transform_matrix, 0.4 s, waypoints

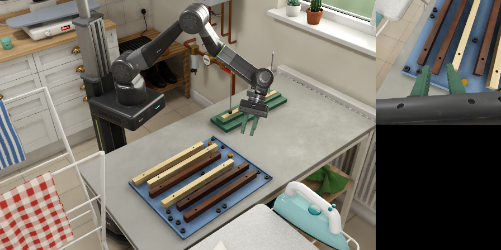R 713 -30 170, 9 -66 -75, -99 -15 1, 27. Base. Camera 1261 -1156 1146, -48 64 -60, 82 57 -4
matrix: 0.112 -0.989 0.093 0.713 -0.737 -0.146 -0.660 -0.030 0.666 0.006 -0.746 0.170; gripper: 0.027
base: 0.000 0.000 0.000

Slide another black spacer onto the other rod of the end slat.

matrix: -0.016 -1.000 -0.011 0.788 -0.744 0.019 -0.668 -0.060 0.668 -0.002 -0.744 0.059
